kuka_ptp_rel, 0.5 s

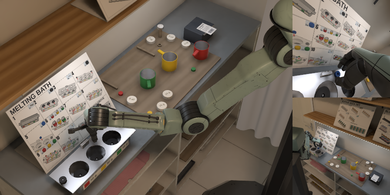R joints -13 38 70 -38 -103 77, 733 24 96, 0 0 -100, 27 -96 0, 32, tips 19 31 149, 31 82 150, 8 82 150, -14 49 80. Torso joints 704. Base. Camera 479 1080 1422, 3 -69 -72, -100 -4 0

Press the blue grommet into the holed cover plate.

PTP_REL {A1 2.75, A2 -0.22, A3 -1.62, A4 0.61, A5 3.05, A6 -0.97}
GRIP(32.4)
